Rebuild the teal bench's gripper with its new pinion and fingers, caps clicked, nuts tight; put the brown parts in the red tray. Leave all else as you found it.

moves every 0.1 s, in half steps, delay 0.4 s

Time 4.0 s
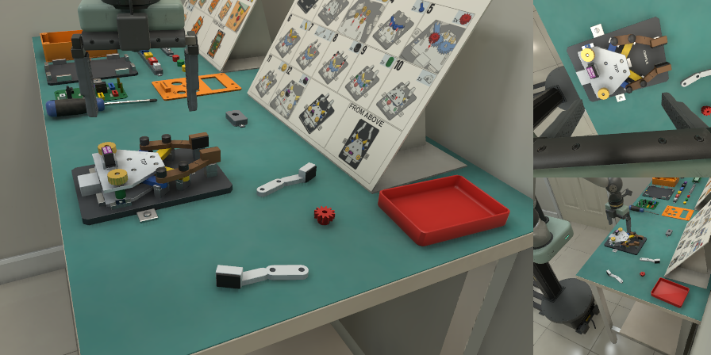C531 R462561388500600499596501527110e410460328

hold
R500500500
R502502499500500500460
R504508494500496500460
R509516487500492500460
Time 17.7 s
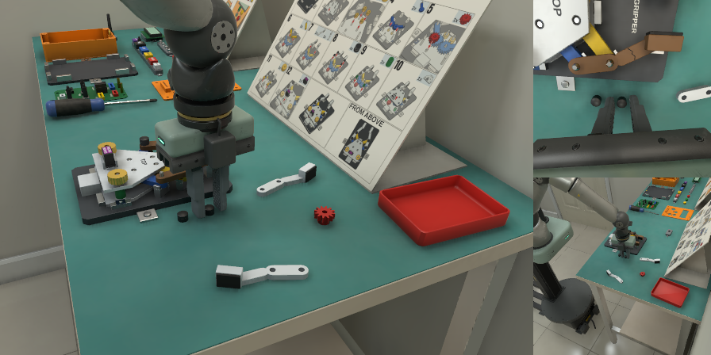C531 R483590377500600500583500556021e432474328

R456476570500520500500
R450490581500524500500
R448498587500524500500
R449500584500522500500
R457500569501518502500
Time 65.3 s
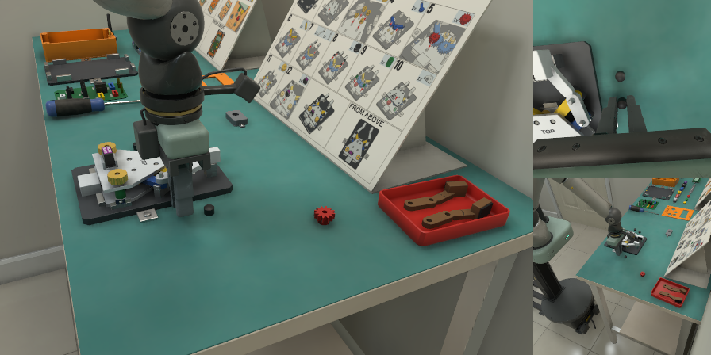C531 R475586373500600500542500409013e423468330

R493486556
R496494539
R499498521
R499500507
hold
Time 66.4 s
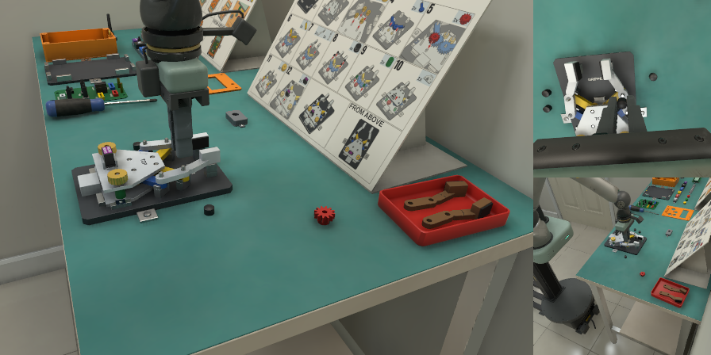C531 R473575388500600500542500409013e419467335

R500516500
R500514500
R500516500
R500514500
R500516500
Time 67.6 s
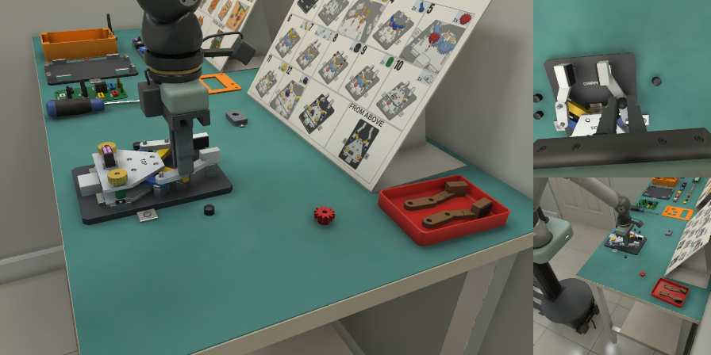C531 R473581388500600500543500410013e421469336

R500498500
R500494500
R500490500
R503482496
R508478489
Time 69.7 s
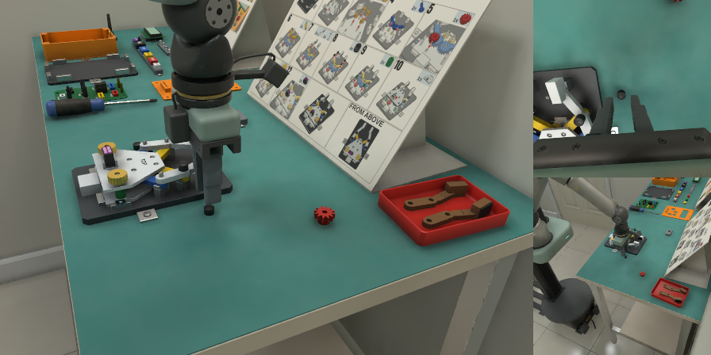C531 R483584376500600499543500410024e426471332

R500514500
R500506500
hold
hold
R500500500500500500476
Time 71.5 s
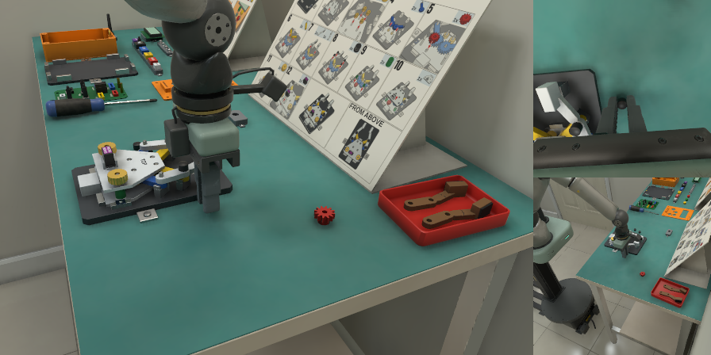C531 R483587377500600500542500409013e427472333

R441486526
R461494516
R481498507
hold
hold
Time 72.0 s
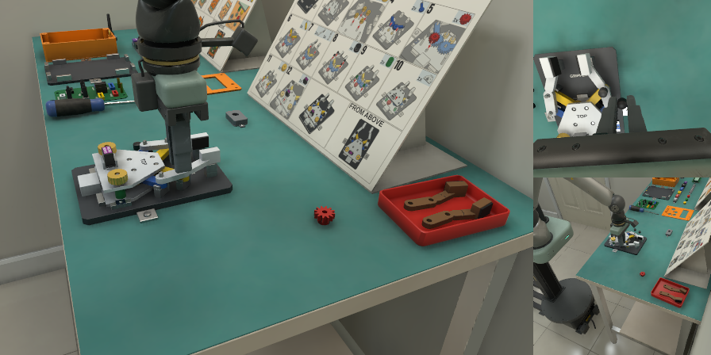C531 R472576382501600500542500409013e417465331

hold
R500508500
R500514500
R500518500
R500520500
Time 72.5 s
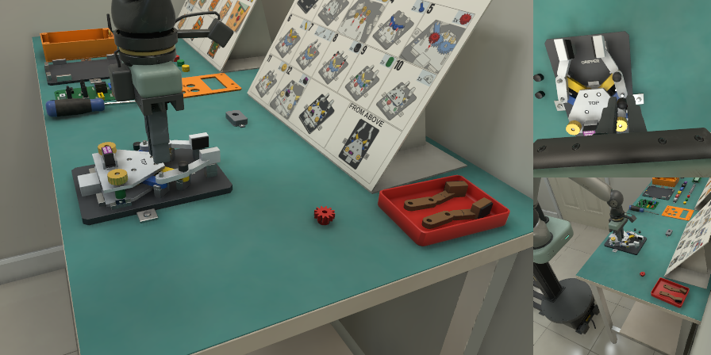C531 R466575384500600500542500409013e414463332

R500518500501498502500
R500516500
R500516500500500500500
R500516500
R500514500
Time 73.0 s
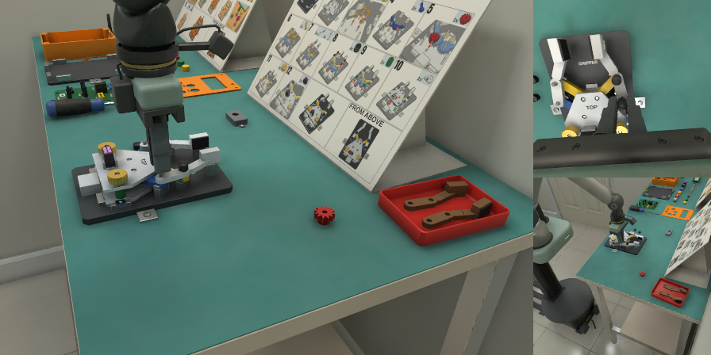C531 R466578384500600500542500409013e416464333

R500516500
hold
hold
R500508500
R500502500500500500510
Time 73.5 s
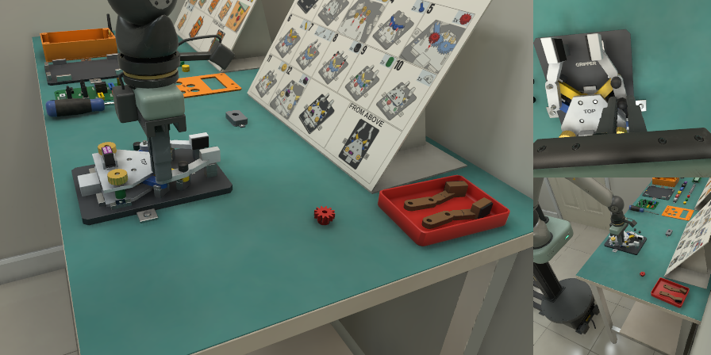C531 R466581384500600500543500410013e417465334

R500500500500500500508
hold
hold
hold
R500494500
R499486503
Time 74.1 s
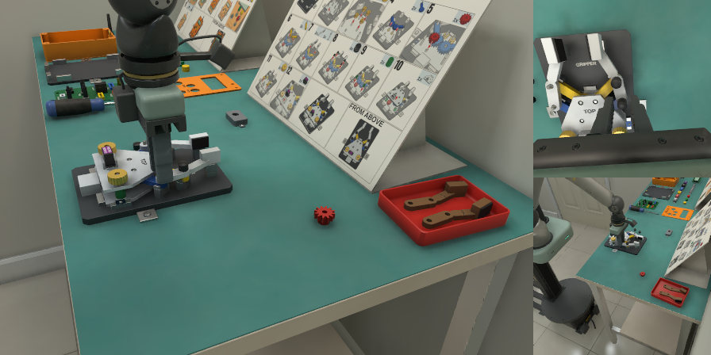C531 R466581384500600500543500410021e417466334

R496478515
R491476533500500500503
R483484563
R477492591
R474500609
R473506612
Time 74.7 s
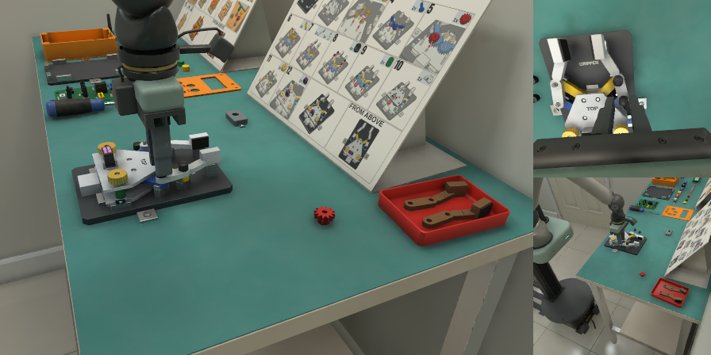C531 R466578385500600500543501410021e416465333

R475520601
R479532581
R487534553
R495528527
R499516507
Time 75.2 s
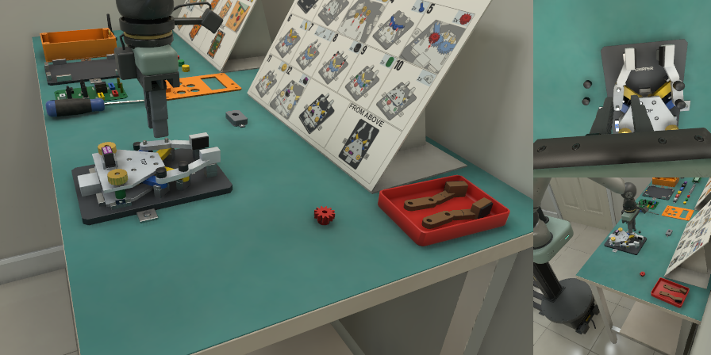C531 R460577410500600500543500410024e416471346

hold
R500500500
hold
R500502500
R500508500
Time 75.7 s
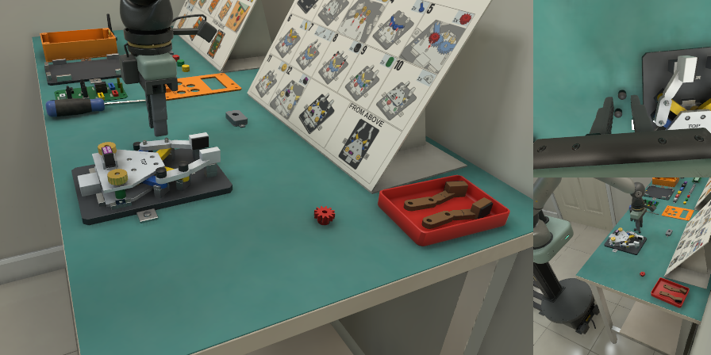C531 R457584422500600500543500410024e418479355

R500516500
R500524500e511512504
R500528500e512514506
R502524499e508510507
R500516500e504506505
hold
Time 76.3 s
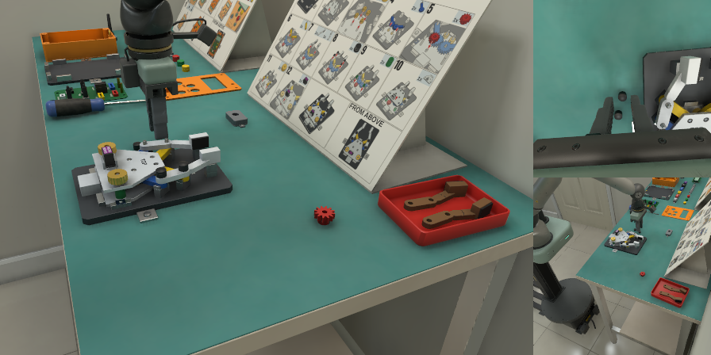C531 R457586422500600500543500410024e418479356

hold
R500500500500500500476
hold
hold
hold
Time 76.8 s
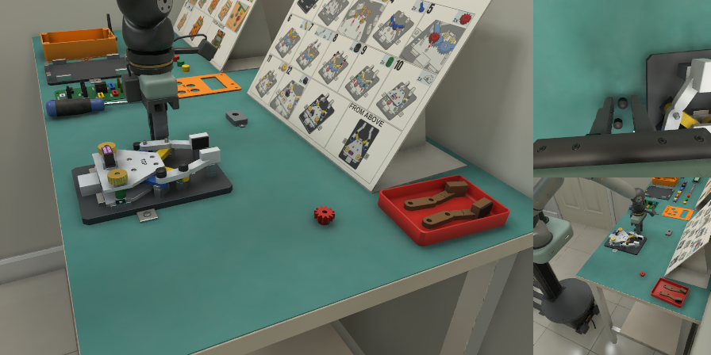C531 R457591422500600500543500410024e420482357

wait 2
R500494500
R502486499
R502472499
R501460497
R504450489
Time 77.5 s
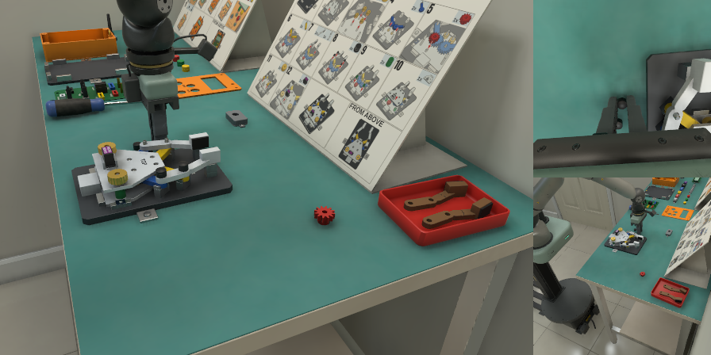C531 R457591422500600500543500410013e420482357

R511448477
R520456457
R524470444
R523484450
R517494465
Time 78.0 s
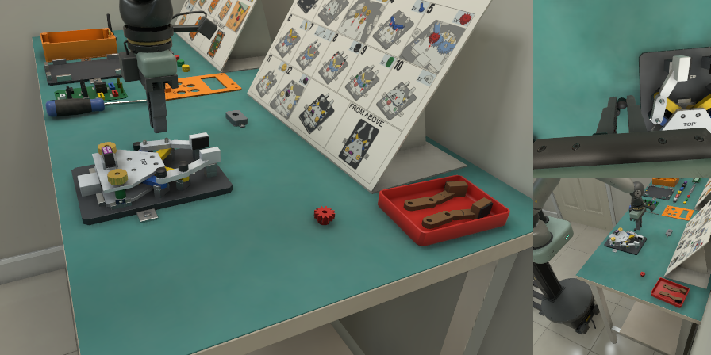C531 R458581421500600501543501410013e418478354

R508498483
hold
hold
hold
R500508500
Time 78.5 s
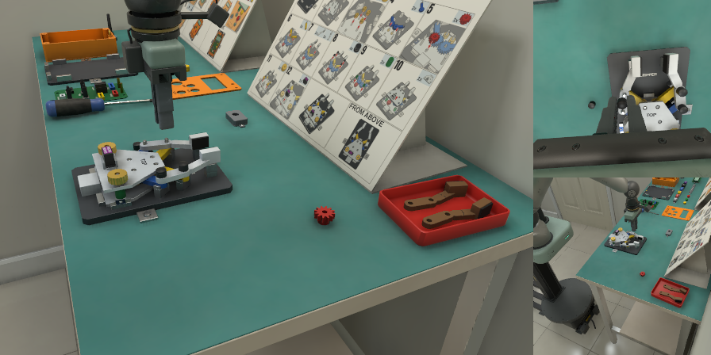C531 R463575410500600501543501410013e418472345

R500514500
R502518499
R502520499
R500518500499500498500
R500516500
R500514500
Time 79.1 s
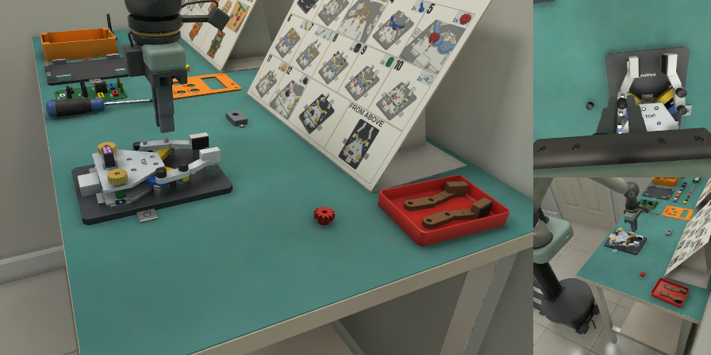C531 R463576409500600500543500410013e418472345

R500516500
R500514500
R500516500
R500516500
hold
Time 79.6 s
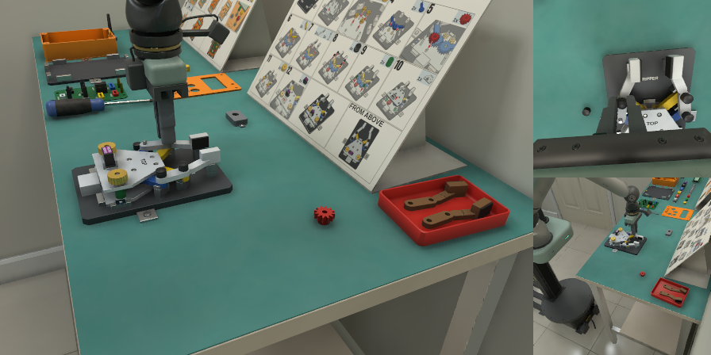C531 R464581409500600500543500410013e419473347

hold
R500508500
R500502500498500501510
R500500500498500501508
hold
hold
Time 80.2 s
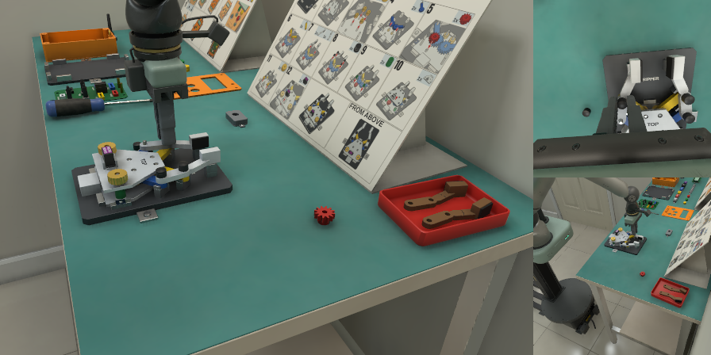C531 R463581409501600500543500410013e419474347

hold
R500496500
R498490501
R494480505
R485476511
R467484524
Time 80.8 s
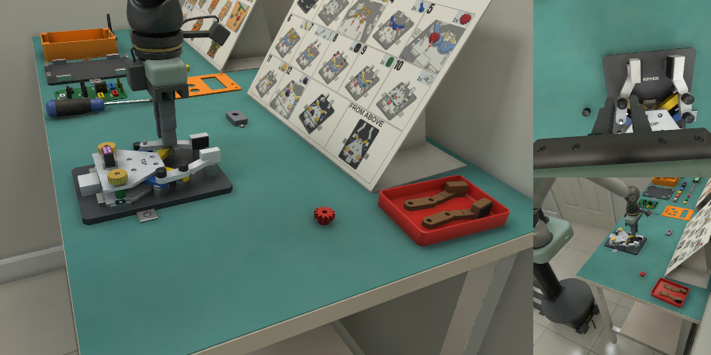C531 R463581409500600499543499410021e419474347

R450498539500500500503
R445518544
R450532539
R464532528
R481526516
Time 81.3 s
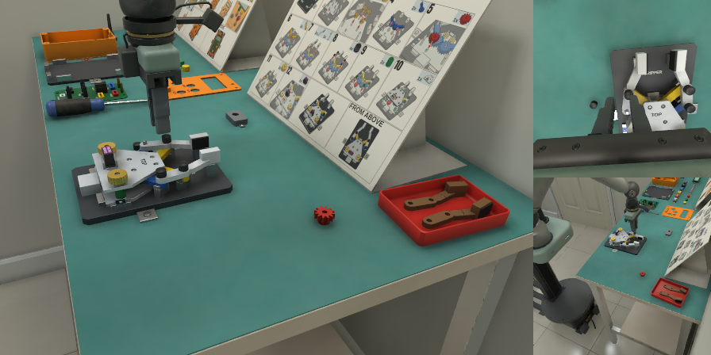C531 R460577412500600499543499410021e416472347

R494514505
hold
hold
hold
R500508500
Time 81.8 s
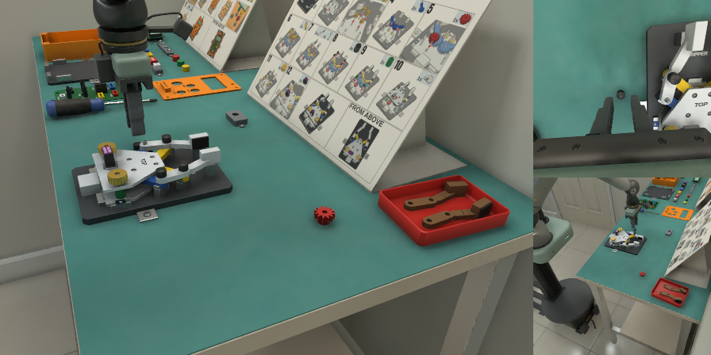C531 R449583421500600499543499410024e414475354

R500518500
R500526500503500501500
R500528500
R500522500
R500514500
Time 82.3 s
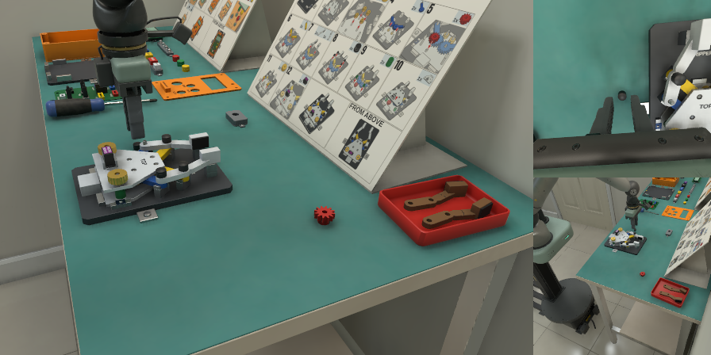C531 R448585421500600499543499410024e414475354

R500508500
hold
hold
R500498500500500500476
hold
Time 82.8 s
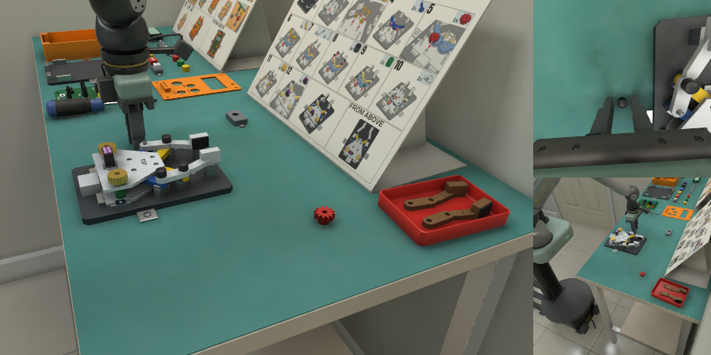C531 R448591421500600500543500410024e415478356

R500500500
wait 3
R500494500
R500486500
R500472500
R503462496
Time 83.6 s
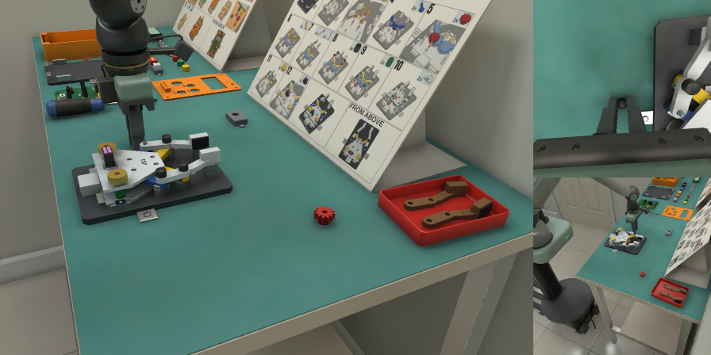C531 R448591421500600500543500410013e415478356

R508452485
R515448471
R522456454
R528468442
R527482450
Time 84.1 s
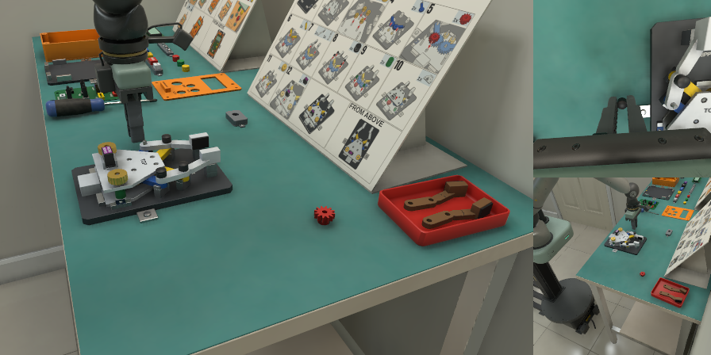C531 R449585421500600501543501410013e414475354

R519492465
R508498483
R502500495
hold
hold
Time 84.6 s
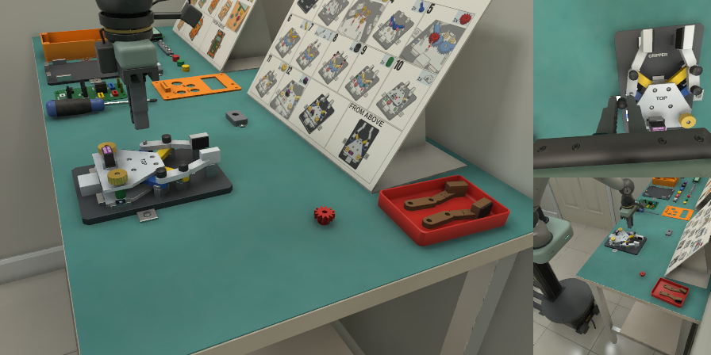C531 R454575409500600501543501410013e413468344

R500508500
R500514500
R502518499
R502520499499502498500
R500518500
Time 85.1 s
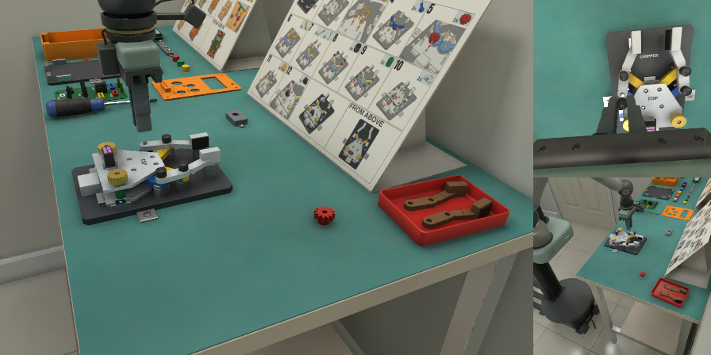C531 R456575407500600500543500410013e413468343

R498516501500500500500
R500514500
R500516500
R500514500
R500516500
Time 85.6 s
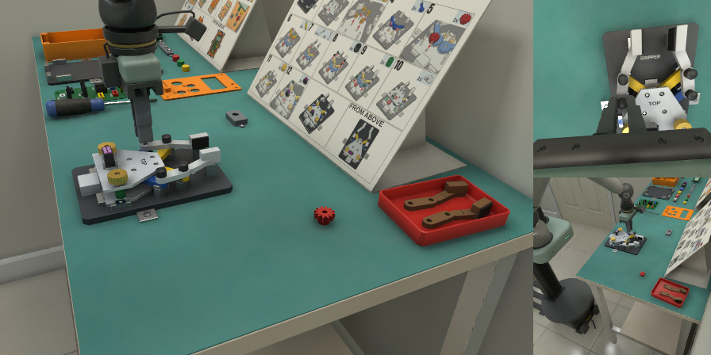C531 R456579406500600500542500409013e414469345

hold
hold
hold
R500508500
R500502500498500501510
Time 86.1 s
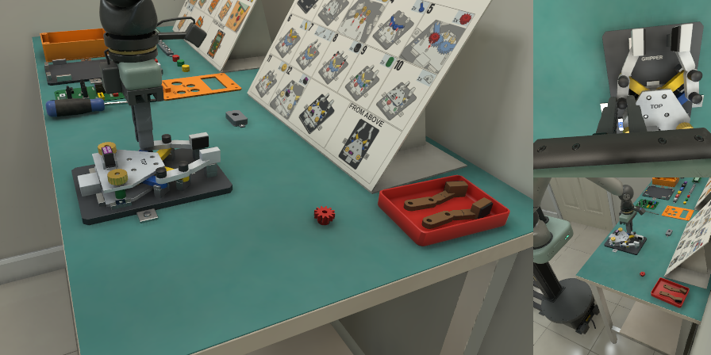C531 R456581407500600500542500409013e415470345

R500500500500500500508
R500498500500500500500
hold
hold
R498494501
R497488499500498500500
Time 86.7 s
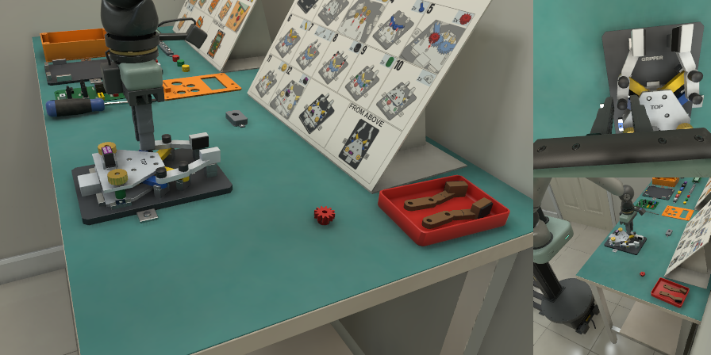C531 R456582407500600500542500409023e415470346

R498478496503488501500
R496472491503474501503
R491474482505452502500
R484482476510428502500
R485490472512416501500
